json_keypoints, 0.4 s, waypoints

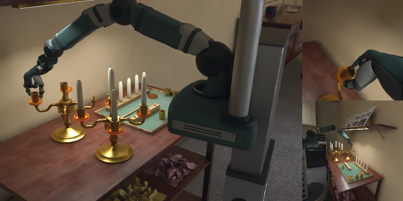R 804 32 970, 0 1 -100, 100 1 0, 27, tips 14 18 124, 15 76 125, 7 43 71. Base. Camera -178 981 1503, 38 -83 -40, -90 -43 2
{"arm": {"points": [803.8, 30.7, 1090.4, 780.1, 31.2, 970.5, 827.1, 31.8, 970.4], "thumb": [14.3, 17.5, 124.1], "index": [14.7, 76.1, 125.1], "middle": [6.7, 42.9, 71.0]}, "base": [0.0, 0.0, 0.000]}

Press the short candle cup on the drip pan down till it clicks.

{"arm": {"points": [803.7, 31.7, 1092.2, 780.1, 32.1, 972.2, 826.7, 33.0, 972.1], "thumb": [15.3, 18.5, 124.1], "index": [14.7, 75.2, 125.0], "middle": [6.7, 44.0, 74.1]}}
